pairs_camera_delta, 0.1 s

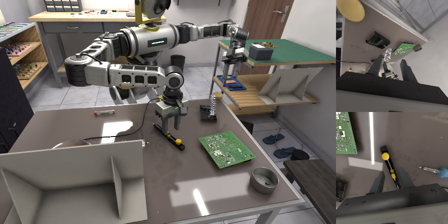R 11 63 715, -3 83 56, -82 30 -48, 42. L 284 -166 868, -29 95 -14, 58 6 -81, 48. Base. Camera 1242, 3 -82 -57

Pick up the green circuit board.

R: position x=-1 y=+4 z=-16 rotation rx=-0.4 ry=+10.7 rz=+7.5 | L: position x=+0 y=+0 z=+0 | base forward=+0 left=+0 turn_left=+0.0
